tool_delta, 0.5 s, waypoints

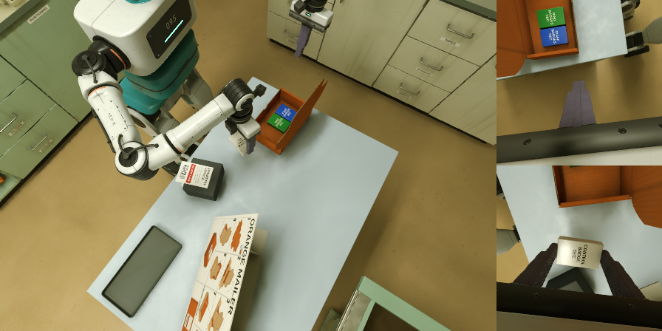R -33 826 403, -1 100 0, 63 0 -78, 79. L 172 772 725, -12 98 -16, -81 0 58, 0. Base. Camera 955, -1 93 35, 100 1 0

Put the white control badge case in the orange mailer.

R642497528499501469492 L500500500500500500500 B500500500
